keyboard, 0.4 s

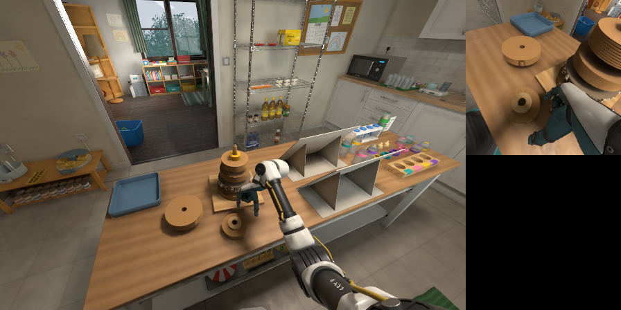R 62 617 442, -9 88 -46, -73 26 63, 55, tips 15 -2 125, 15 94 126, 6 44 73, -10 40 66, -21 39 59. Base. Head -20 36. Camera 706, 0 60 80, 100 0 0

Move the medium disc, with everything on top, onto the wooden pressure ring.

> d19 r10 w13 k12 e19 l1 x6 thumb 0 2 -1 index 0 -3 -1 middle 0 0 1 ring 0 -1 0 little 0 -1 0
